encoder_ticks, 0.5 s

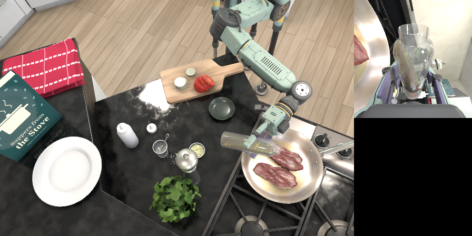R joints 66 115 -97 98 -149 88 -157, 837 -361 1077, 48 -87 -12, -16 -21 96, 53. Torso joints 584. Camera 1109 -580 1980, -45 2 -90, 27 96 -11
2805,3359,946,3164,350,3049,267,53,584

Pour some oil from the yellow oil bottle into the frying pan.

2804,3360,943,3164,347,3050,266,51,584
